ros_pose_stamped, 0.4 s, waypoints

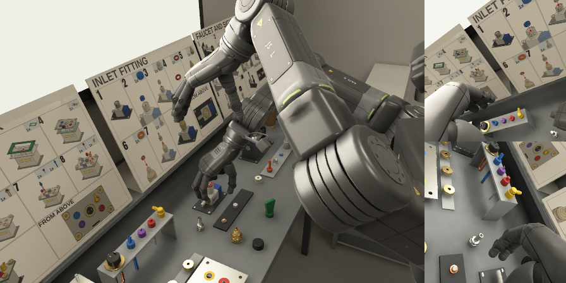R 521 -25 72, 0 0 -100, 82 58 0, 54, tips 15 13 124, 24 79 125, 6 85 125, -10 40 66, -22 39 59. L 500 66 350, 0 0 -100, -100 0 0, 96, tips 15 12 123, 21 -106 124, 4 -106 125, -13 -107 122, -28 -104 102. Base. Camera 340 647 638, 23 -83 -51, -97 -23 -6
right_pose: {position: {x: 0.5206, y: -0.0251, z: 0.0723}, orientation: {x: -0.460, y: -0.888, z: 0.000, w: 0.001}}
right_gripper: {position: 0.0537}
right_thumb: {thumb_x: 0.0154, thumb_y: 0.0133, thumb_z: 0.1245}
right_index: {index_x: 0.0237, index_y: 0.0792, index_z: 0.1253}
right_middle: {middle_x: 0.0060, middle_y: 0.0847, middle_z: 0.1253}
right_ring: {ring_x: -0.0103, ring_y: 0.0400, ring_z: 0.0661}
right_little: {little_x: -0.0216, little_y: 0.0393, little_z: 0.0592}
left_pose: {position: {x: 0.4999, y: 0.0665, z: 0.3499}, orientation: {x: 0.708, y: -0.707, z: -0.001, w: 0.001}}
left_gripper: {position: 0.0960}
left_thumb: {thumb_x: 0.0151, thumb_y: 0.0120, thumb_z: 0.1231}
left_index: {index_x: 0.0211, index_y: -0.1056, index_z: 0.1242}
left_middle: {middle_x: 0.0040, middle_y: -0.1062, middle_z: 0.1253}
left_ring: {ring_x: -0.0125, ring_y: -0.1069, ring_z: 0.1215}
left_little: {little_x: -0.0281, little_y: -0.1044, little_z: 0.1022}
base: {forward: 0.0000, left: 0.0000, turn_left: 0.000}

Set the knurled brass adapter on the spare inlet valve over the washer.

right_pose: {position: {x: 0.4705, y: 0.0370, z: 0.0709}, orientation: {x: -0.501, y: -0.865, z: 0.000, w: 0.001}}
right_gripper: {position: 0.0429}
right_thumb: {thumb_x: 0.0154, thumb_y: 0.0172, thumb_z: 0.1245}
right_index: {index_x: 0.0237, index_y: 0.0752, index_z: 0.1253}
right_middle: {middle_x: 0.0060, middle_y: 0.0760, middle_z: 0.1253}
right_ring: {ring_x: -0.0099, ring_y: 0.0396, ring_z: 0.0653}
right_little: {little_x: -0.0206, little_y: 0.0395, little_z: 0.0591}
left_pose: {position: {x: 0.4999, y: 0.0669, z: 0.3499}, orientation: {x: 0.708, y: -0.707, z: -0.002, w: 0.001}}
